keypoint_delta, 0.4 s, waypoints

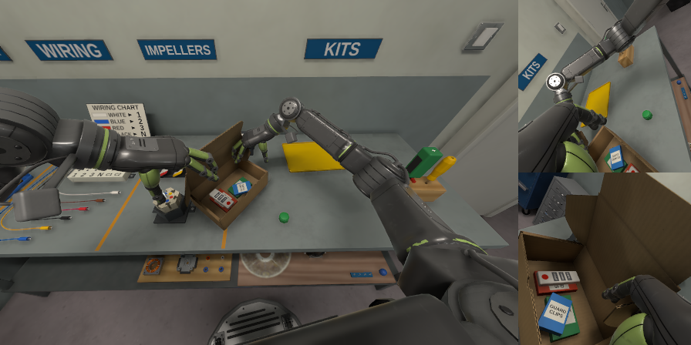R -30 423 470, -14 99 3, -99 -13 -10, 96, tips 15 -10 124, 24 100 126, 7 103 125, -10 39 65, -22 39 59. L -147 276 226, 11 98 16, -88 17 -45, 96, tips 15 10 123, 24 -102 125, 7 -104 125, -10 -41 66, -22 -39 60. Base. Head -12 46. Camera 567, 0 72 69, 100 0 0

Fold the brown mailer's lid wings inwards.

R495499496503497506512505500t500501501i500503499m500498500r499502502l500500500 L502499498501500502501500502t500500500i500498500m500500500l500500500 B500501499
